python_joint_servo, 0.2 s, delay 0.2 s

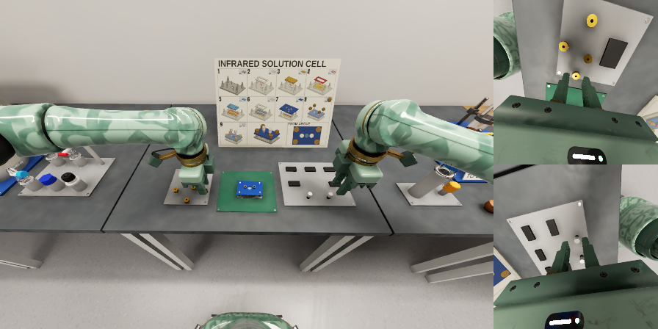R joints 85 56 -74 118 120 -117 9, 460 -251 68, 1 0 -100, -100 0 -1, 24. L joints 103 35 -101 110 115 -95 13, 474 129 42, 0 -1 -100, 100 -1 0, 25. Torso joints 230. Base. Head 1 49. Camera 192 1 461, 66 1 -75, 1 -100 0
right.servo_j([1.479, 0.981, -1.294, 2.062, 2.095, -2.040, 0.160])
right.gripper.move(0.024)
left.servo_j([1.806, 0.608, -1.771, 1.913, 2.011, -1.649, 0.222])
left.gripper.move(0.025)
torso.move(0.230)
base.move(0.000, 0.000, 0.000)
head.move(0.009, 0.851)

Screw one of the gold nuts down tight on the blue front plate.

left.servo_j([1.782, 0.605, -1.774, 1.902, 1.983, -1.636, 0.214])
